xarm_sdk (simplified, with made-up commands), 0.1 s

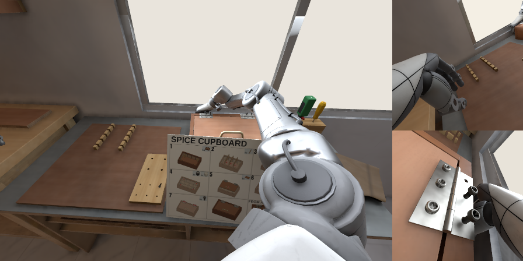R 688 -600 7, -1 1 -100, 82 57 0, 0, tips 18 42 123, 19 60 124, 7 48 70, -11 46 62. L 763 192 261, 0 -29 -96, -66 72 -22, 24, tips 15 -30 134, 26 -70 135, 6 -70 136, -11 -44 71. Base. Head -41 39. Camera 121 -58 591, 58 -51 -63, -66 -76 0
right.set_servo_cartesian([688.3, -600.1, 7.5, -179.8, -1.1, 124.6])
right.set_gripper_position(0)
right.move_thumb(18.2, 42.4, 123.0)
right.move_index(19.1, 60.3, 124.2)
right.move_middle(7.3, 48.4, 69.6)
right.move_ring(-10.8, 45.9, 62.0)
left.set_servo_cartesian([763.3, 192.3, 261.3, -166.9, -11.0, -139.7])
left.set_gripper_position(199)
left.move_thumb(15.2, -29.9, 133.8)
left.move_index(26.1, -70.4, 135.5)
left.move_middle(6.5, -70.3, 135.6)
left.move_ring(-10.6, -43.7, 71.2)
base.move(0.0, 0.0, 0.0)
head.move(-41.0, 39.1)

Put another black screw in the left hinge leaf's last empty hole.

right.set_servo_cartesian([688.4, -600.2, 11.7, -179.8, -1.1, 124.6])
right.move_thumb(19.2, 49.2, 120.7)
right.move_index(20.1, 54.4, 121.9)
right.move_middle(7.3, 48.5, 69.7)
right.move_ring(-10.7, 45.5, 62.3)
left.set_servo_cartesian([763.0, 192.6, 261.6, -166.9, -11.0, -139.7])
left.set_gripper_position(198)
left.move_thumb(14.9, -30.1, 133.8)
left.move_ring(-10.6, -43.7, 71.3)
head.move(-40.8, 39.1)
